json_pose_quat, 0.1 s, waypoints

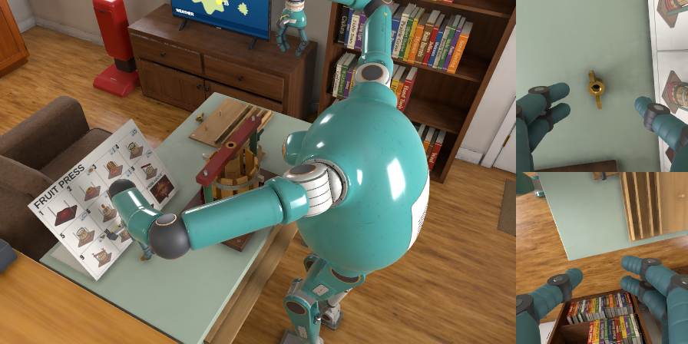R 359 -360 367, 0 1 -100, 99 -17 0, 38, tips 0 -28 145, 12 27 146, -12 26 146. L 484 386 49, -3 0 -100, 96 -27 -3, 66, tips 0 42 145, 12 -41 147, -12 -41 147. Base. Camera -183 878 1129, 33 -62 -71, -88 -48 0
{"right": {"position": [0.359, -0.360, 0.367], "rotation": [0.001, -0.765, -0.644, -0.004], "gripper": 0.038, "thumb": [0.000, -0.028, 0.145], "index": [0.012, 0.027, 0.146], "middle": [-0.012, 0.026, 0.146]}, "left": {"position": [0.484, 0.386, 0.049], "rotation": [0.008, -0.796, -0.606, 0.012], "gripper": 0.066, "thumb": [0.000, 0.042, 0.145], "index": [0.012, -0.041, 0.147], "middle": [-0.012, -0.041, 0.147]}, "base": [0.000, 0.000, 0.000]}

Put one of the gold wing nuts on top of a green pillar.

{"right": {"position": [0.359, -0.361, 0.367], "rotation": [0.003, -0.762, -0.648, -0.003], "thumb": [0.000, -0.029, 0.145]}, "left": {"position": [0.484, 0.387, 0.045], "rotation": [0.007, -0.796, -0.606, 0.009]}}
